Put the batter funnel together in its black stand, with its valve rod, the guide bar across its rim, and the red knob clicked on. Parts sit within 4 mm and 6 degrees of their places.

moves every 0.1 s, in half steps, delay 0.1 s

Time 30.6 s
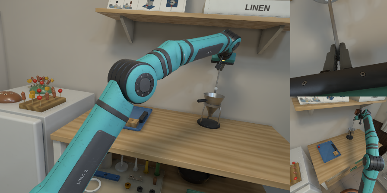C516 R607526512524562574405499532007

hold
R497498499
hold
hold
R494496500
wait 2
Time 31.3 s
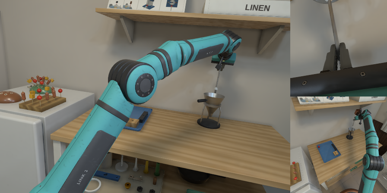C516 R607526512524562574405499532007

hold
hold
R497524499
R497556499499500498500
R496590499
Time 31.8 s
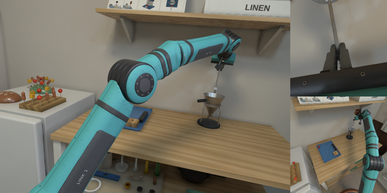C516 R606528513524562574405499532007

R495608497
R493612498499500498500
R495608497
R495590497
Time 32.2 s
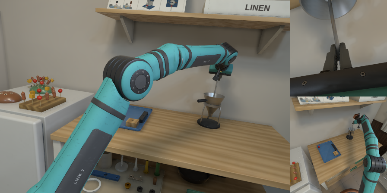C516 R606545513525562574405500532007

R495568497
R497550497
R497542499
R497540499
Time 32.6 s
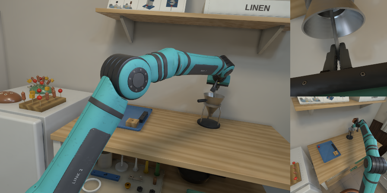C516 R606557513525562574405500532007

R497534499
R497524497
hold
hold
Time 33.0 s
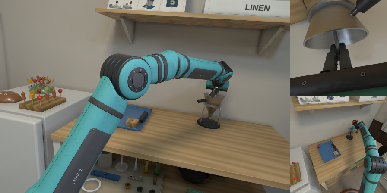C516 R606563513525562574405500532007

hold
hold
R497498499500500500516
hold
